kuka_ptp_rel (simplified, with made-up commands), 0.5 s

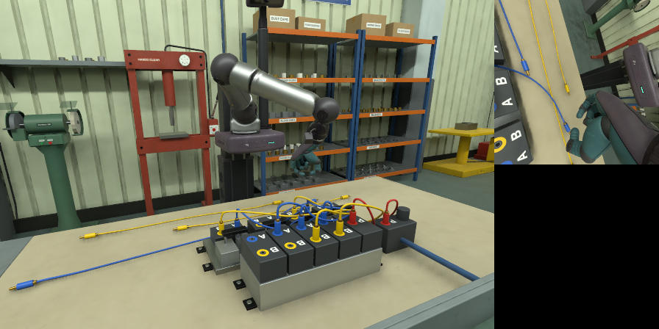R joints 32 65 64 88 137 -89 3, 483 65 948, 4 35 -93, -84 -49 -22, 10, tips 17 29 106, 17 65 108, 7 43 74, -10 40 66, -22 39 59. Torso joints 744. Base. Camera 1193 -436 1212, -90 35 -25, 37 93 -3

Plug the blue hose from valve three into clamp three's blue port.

PTP_REL {A1 0.67, A2 10.71, A3 -0.62, A4 -1.16, A5 8.51, A6 3.37, A7 6.35}
GRIP(10.5)
